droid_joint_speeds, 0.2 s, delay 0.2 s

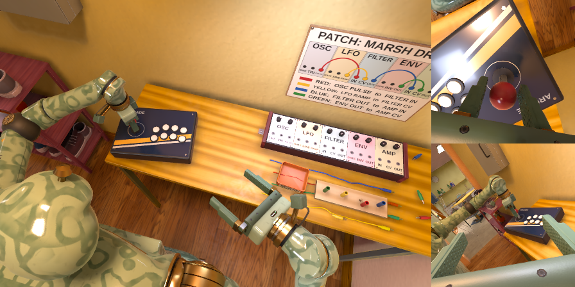R joints -1 47 62 144 -74 83 -23, 319 -268 327, 49 86 -12, 80 -50 -33, 110. L joints 92 31 -73 93 -144 127 156, 542 151 102, -1 0 -100, 62 79 0, 45. Torso joints 241. Base. Camera 141 -281 897, 44 13 -89, 24 -97 -2

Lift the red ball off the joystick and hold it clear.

[0.00, 0.00, 0.01, 0.00, 0.00, 0.01, 0.00, 0.00, 0.22, 0.04, -0.32, 0.01, 0.35, -0.33, -1.72, 0.58, 0.000, 0.000, 0.000, 0.00]
